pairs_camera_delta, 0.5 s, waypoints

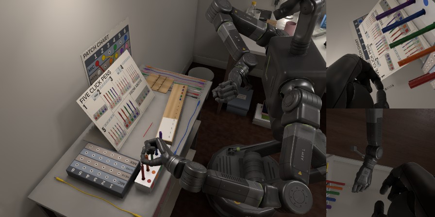R 196 -41 951, -90 42 9, 16 51 -85, 4, tips 17 33 106, 18 61 108, 6 43 74, -10 40 66, -21 39 60. L -82 160 859, -96 11 26, -10 72 -69, 0, tips 18 -37 106, 19 -52 108, 6 -44 67, -10 -41 61, -21 -40 55. Base. Camera 1695, 0 -71 -70

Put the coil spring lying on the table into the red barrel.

R: position x=+0 y=+0 z=+0 thumb thumb_x=+0 thumb_y=+0 thumb_z=+0 index index_x=+0 index_y=+0 index_z=+0 middle middle_x=+0 middle_y=+1 middle_z=+0 ring ring_x=+0 ring_y=-1 ring_z=+0 little little_x=+0 little_y=+0 little_z=+0 | L: position x=-2 y=+18 z=+1 rotation rx=-1.8 ry=-0.7 rz=+3.1 thumb thumb_x=+0 thumb_y=-1 thumb_z=-1 index index_x=+0 index_y=+3 index_z=-1 middle middle_x=+0 middle_y=+0 middle_z=+1 ring ring_x=+0 ring_y=+0 ring_z=+0 little little_x=+0 little_y=+0 little_z=+0 | base forward=+0 left=+0 turn_left=+0.0
